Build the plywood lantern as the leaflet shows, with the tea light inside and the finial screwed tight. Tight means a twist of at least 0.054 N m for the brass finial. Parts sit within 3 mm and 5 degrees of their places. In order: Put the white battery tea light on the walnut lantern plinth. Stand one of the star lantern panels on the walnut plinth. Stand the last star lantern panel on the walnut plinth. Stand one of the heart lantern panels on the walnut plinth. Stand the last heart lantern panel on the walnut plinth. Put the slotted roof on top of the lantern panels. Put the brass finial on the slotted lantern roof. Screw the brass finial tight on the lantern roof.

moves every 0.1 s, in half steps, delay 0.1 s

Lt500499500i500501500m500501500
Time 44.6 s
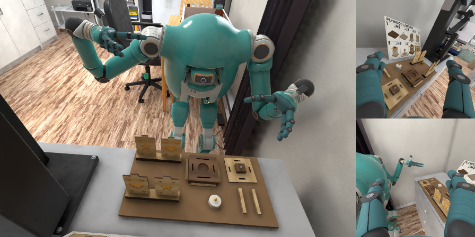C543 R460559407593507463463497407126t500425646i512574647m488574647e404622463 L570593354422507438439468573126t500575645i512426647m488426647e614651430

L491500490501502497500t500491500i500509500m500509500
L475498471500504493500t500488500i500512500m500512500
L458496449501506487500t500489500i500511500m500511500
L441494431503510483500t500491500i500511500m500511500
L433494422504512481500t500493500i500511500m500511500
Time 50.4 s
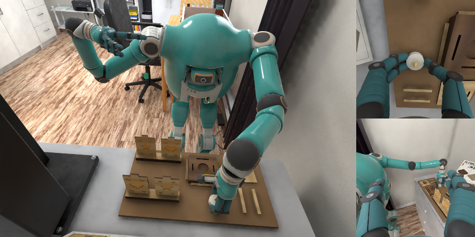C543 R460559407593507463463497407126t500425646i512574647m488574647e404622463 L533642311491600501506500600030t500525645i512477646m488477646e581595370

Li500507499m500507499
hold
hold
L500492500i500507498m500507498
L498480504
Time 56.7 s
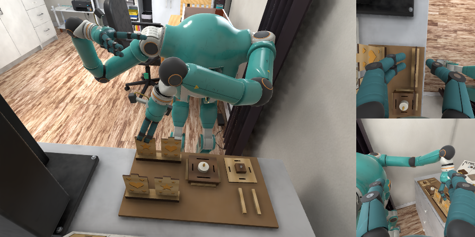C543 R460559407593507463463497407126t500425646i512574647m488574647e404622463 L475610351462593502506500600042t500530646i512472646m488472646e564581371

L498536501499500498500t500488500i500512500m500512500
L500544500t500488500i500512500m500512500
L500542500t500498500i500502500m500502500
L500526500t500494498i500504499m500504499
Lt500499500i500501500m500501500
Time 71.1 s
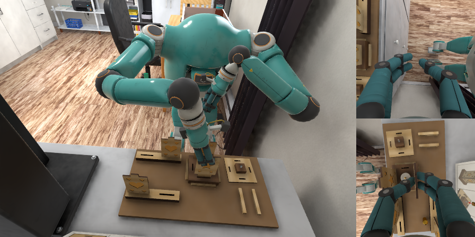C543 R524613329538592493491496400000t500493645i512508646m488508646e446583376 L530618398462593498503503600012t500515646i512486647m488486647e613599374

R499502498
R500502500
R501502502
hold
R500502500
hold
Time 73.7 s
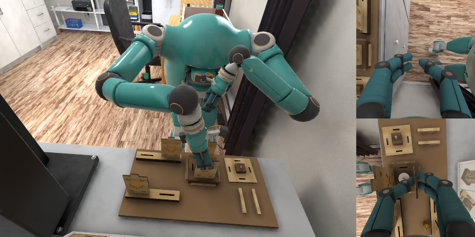C543 R524618329537592492491494401000t500492645i512508646m488508646e445585377 L530618398462593498503503600012t500515646i512486647m488486647e613599374

Rt500498500i500503500m500503500
Rt500497500i500504500m500504500
Rt500495500i500506500m500505500
Ri500504500
hold
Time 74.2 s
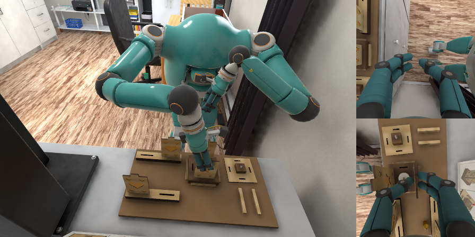C543 R523618329537593492491494401009t500487645i512513647m488513647e445585377 L530618398462593498503503600012t500515646i512486647m488486647e613599374

hold
hold
R500494500
R500482500
R500470500
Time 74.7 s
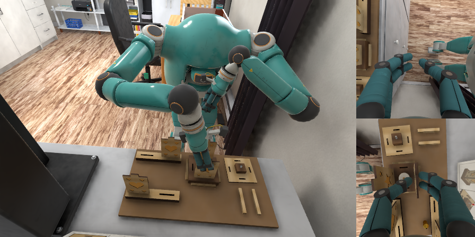C543 R524617329537592492491494401012t500485645i512514647m488514647e445585377 L530618398462593498503503600012t500515646i512486647m488486647e613599374

R500466500
R482464495
R453464488
R429468480503500501500
R415478478503498501500
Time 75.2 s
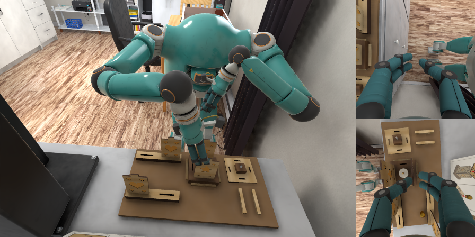C543 R517608327537592492491495401012t500485645i512514647m488514647e443580377 L530618398462593498503503600012t500515646i512486647m488486647e613599374

R408490475503498501500
R406496474503498501500
R404500475504498499500
R404504475
R407506476503498501500
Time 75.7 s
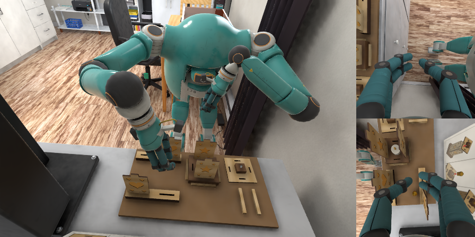C543 R491605320538593495493498400012t500485645i512514647m488514647e433577382 L530618398462593498503503600012t500515646i512486647m488486647e613599374

R409510477
R423512479503500501500
R441512484
R464510490501500502500
R485508496
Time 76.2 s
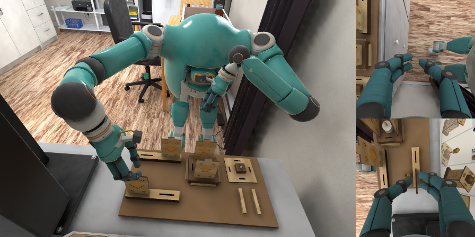C543 R471608315538593497494500400012t500485645i512514647m488514647e428576384 L530618398462593498503503600012t500515646i512486647m488486647e613599374

hold
R502504499
hold
R500502500
hold
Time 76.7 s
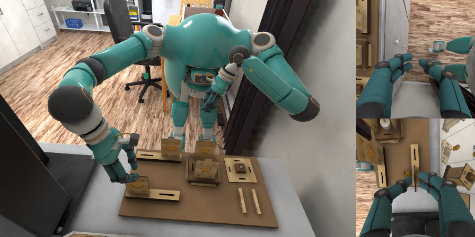C543 R470609315537593498494500400012t500485645i512514647m488514647e428577384 L530618398462593498503503600012t500515646i512486647m488486647e613599374

hold
R501516502
R499534503500498500500
R499542503
R501538502
R502524499
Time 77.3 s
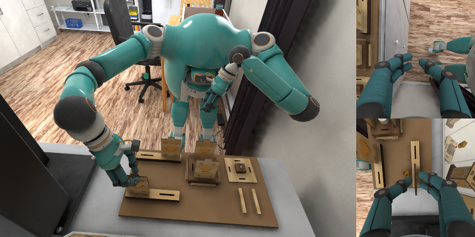C543 R470616315537593498495500400012t500485645i512514647m488514647e427580385 L530618398462593498503503600012t500515646i512486647m488486647e613599374

hold
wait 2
Rt500505500i500495500m500495500
hold
Ri500495500m500494500
Rt500505500i500495500m500494500
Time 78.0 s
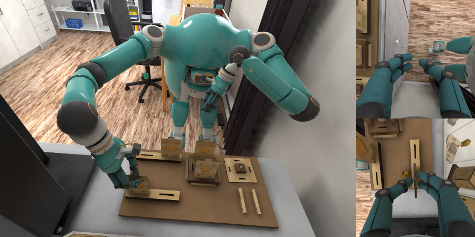C543 R470618315537593498495500400006t500488645i512511647m488511647e427581385 L530618398462593498503503600012t500515646i512486647m488486647e613599374

Rt500505500i500495500m500494500
Rt500501499i500499499m500499499
Rt500508496i500494497m500493497
R500502500t500516491i500488494m500488493
Rt500520488i500484492m500484491
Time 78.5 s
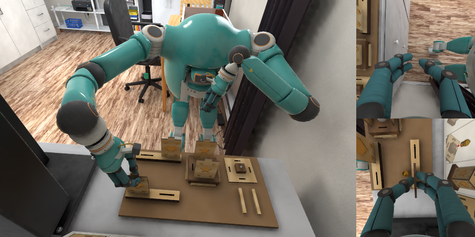C543 R470618315537593498494500400001t500490645i512508647m488508647e427581385 L530618398462593498503503600012t500515646i512486647m488486647e613599374

Rm500484492
Rt500519490
hold
hold
R500482500
R501466502500502500500
